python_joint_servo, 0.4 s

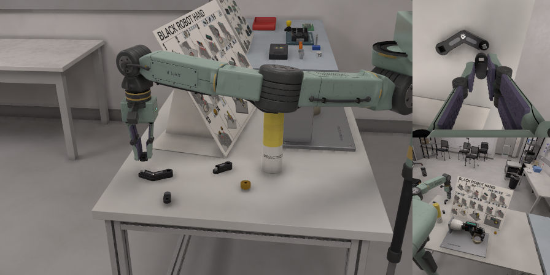R joints -42 101 92 62 80 93 -114, 861 113 63, 0 0 -100, 100 6 0, 17. Torso joints 620. Base. Camera 512 1155 609, 15 -89 -43, -99 -16 -2
arm.servo_j([-0.725, 1.754, 1.606, 1.088, 1.389, 1.628, -1.992])
arm.gripper.move(0.017)
torso.move(0.620)
base.move(0.000, 0.000, 0.000)

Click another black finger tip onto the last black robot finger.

arm.servo_j([-0.694, 1.753, 1.631, 1.009, 1.386, 1.620, -2.250])
arm.gripper.move(0.000)
